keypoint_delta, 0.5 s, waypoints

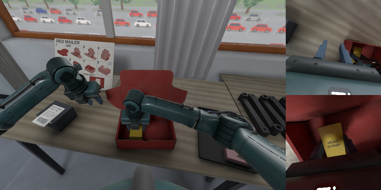R -29 501 337, 0 99 14, 100 1 -3, 55. L -202 378 386, 13 93 35, 99 -13 -2, 36. Base. Head 0 41. Camera 534, 0 66 75, 100 0 0

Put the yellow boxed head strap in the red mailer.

R500516500505500499496500500 L500500500 B500500500 E499500
